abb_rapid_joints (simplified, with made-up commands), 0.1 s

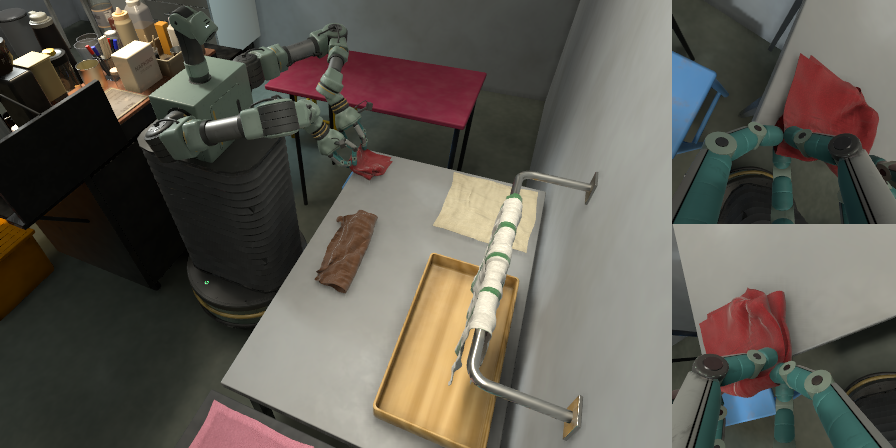R joints 110 -7 -115 111 -141 80 73, 462 124 812, 57 14 -81, -67 -50 -55, 15, tips 0 -15 144, -11 -5 140, -16 10 143. L joints 95 63 -104 139 -153 80 30, 462 240 808, 57 -14 -81, 67 -49 55, 3, tips 0 9 145, 9 -5 143, -7 -6 145. Torso joints 210. Base. Camera 931 -943 1769, -31 61 -73, 91 41 -4
T_ROB_R: MoveAbsJ [110.2,-7.1,-115.2,111.1,-140.9,80.5,73.2], v10, fine, tool0;
T_ROB_R: g_MoveTo 14.6;
T_ROB_R: Set_thumb [0.0,-15.4,144.1];
T_ROB_R: Set_index [-10.5,-4.5,140.4];
T_ROB_R: Set_middle [-16.1,10.0,143.3];
T_ROB_L: MoveAbsJ [94.9,63.3,-104.3,139.1,-153.0,79.7,30.4], v10, fine, tool0;
T_ROB_L: g_MoveTo 2.8;
T_ROB_L: Set_thumb [0.0,8.6,145.2];
T_ROB_L: Set_index [9.4,-4.5,142.8];
T_ROB_L: Set_middle [-6.7,-6.3,144.5];
Set_torso [210.3];
Set_base [0.0,0.0,0.0];

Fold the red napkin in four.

T_ROB_R: MoveAbsJ [110.1,-7.1,-115.2,110.7,-140.8,80.3,73.0], v20, fine, tool0;
T_ROB_R: g_MoveTo 11.4;
T_ROB_R: Set_thumb [0.0,-12.0,142.8];
T_ROB_R: Set_index [-11.3,-6.8,139.2];
T_ROB_R: Set_middle [-13.1,7.9,142.0];
T_ROB_L: MoveAbsJ [94.8,63.3,-104.4,138.8,-152.9,79.5,30.3], v20, fine, tool0;
T_ROB_L: g_MoveTo 0.0;
T_ROB_L: Set_thumb [0.0,1.8,141.7];
T_ROB_L: Set_index [3.6,-2.1,140.0];
T_ROB_L: Set_middle [1.0,0.3,139.5];
Set_base [-0.4,-0.1,0.0];
